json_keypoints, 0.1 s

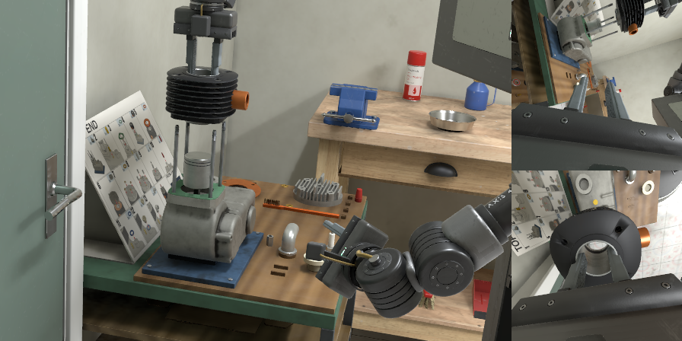R 635 -172 1212, 0 0 -100, -85 53 1, 35. L 538 223 1030, 1 -100 -9, -53 -8 84, 30. Base. Camera 1110 1360 1542, -35 -89 -31, -94 34 8
{"right": {"points": [635.2, -172.0, 1331.8, 657.7, -186.2, 1211.6, 611.6, -157.1, 1211.9]}, "left": {"points": [536.8, 342.7, 1041.2, 524.7, 221.1, 1051.4, 551.1, 225.2, 1009.4]}, "base": [0.0, 0.0, 0.000]}

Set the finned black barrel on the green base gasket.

{"right": {"points": [634.0, -170.6, 1336.5, 667.2, -191.5, 1216.3, 599.7, -148.9, 1216.8]}, "left": {"points": [535.3, 343.7, 1041.6, 523.2, 222.2, 1052.0, 549.6, 226.2, 1009.9]}}
